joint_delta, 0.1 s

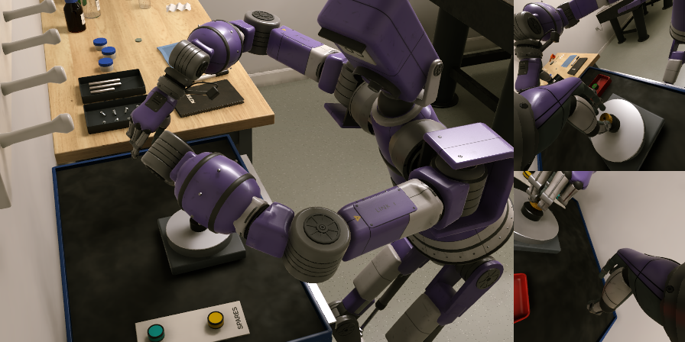R joints 130 67 -91 110 77 -56 3, 563 -245 125, 29 -18 -94, 75 65 10, 35, tips 16 12 124, 15 81 125, 6 43 74, -10 40 66. L joints 118 19 -76 74 119 -84 -58, 496 -36 108, 0 -1 -100, 44 90 0, 22, tips 20 -27 124, 24 -65 125, 5 -64 124, -10 -42 57. Torso joints 422. Base. Camera 665 862 888, -25 -75 -61, -95 32 -1

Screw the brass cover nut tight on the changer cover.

R504500502502501496502501t500500500i500500500m500500500r500500500 L534555501578502530571520t497512500i500488500m500487501r500501505 T498 B500500500
